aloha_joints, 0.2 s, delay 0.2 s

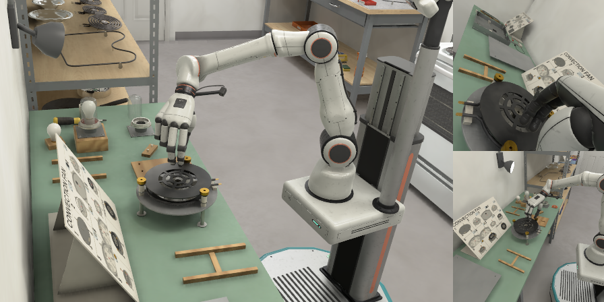R joints 34 13 101 29 85 -130, 583 -126 138, 14 18 -97, 62 75 23, 40, tips 16 34 177, 34 95 178, 9 95 178, -14 57 94, -30 56 84. Torso joints 385. Base. Camera 1146 1112 919, -44 -76 -48, -88 47 8
[0.598, 0.224, 1.761, 0.512, 1.482, -2.271, 0.29, 0.016, 0.034, 0.177, 0.034, 0.095, 0.178, 0.009, 0.095, 0.178, -0.014, 0.057, 0.094, -0.030, 0.056, 0.084, 0.385, 0.000, 0.000, 0.000]

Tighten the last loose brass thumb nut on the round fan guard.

[0.623, 0.202, 1.791, 0.497, 1.509, -2.305, 0.32, 0.023, 0.031, 0.178, 0.034, 0.095, 0.178, 0.009, 0.095, 0.178, -0.014, 0.057, 0.094, -0.030, 0.055, 0.084, 0.385, 0.000, 0.000, 0.000]
